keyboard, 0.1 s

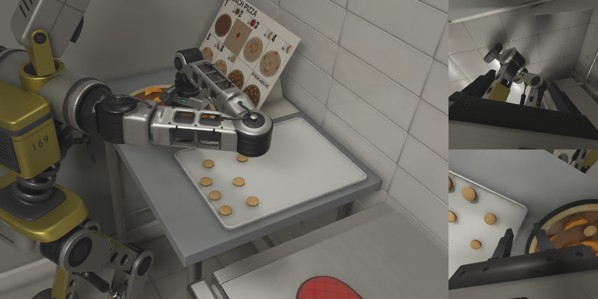R -72 789 1085, -4 100 -8, -91 -1 41, 43. L -450 1040 1236, 17 97 -17, 98 -16 8, 110. Base. Camera 1722, 3 62 79, 100 -4 0

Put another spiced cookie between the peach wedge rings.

R> d18 f2 s17 q2
